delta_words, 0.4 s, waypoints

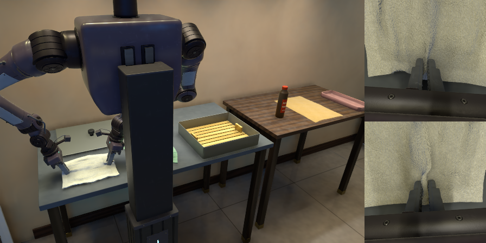R -344 793 1129, -32 94 -15, -42 0 91, 10. L -522 792 1049, 32 94 15, 42 1 -91, 7. Base. Camera 1630, 1 45 89, 100 -2 0

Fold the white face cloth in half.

R right 3 up 18 near 1 tipright 1 close 4 L up 17 near 4 tipaway 0 close 2 B500500500
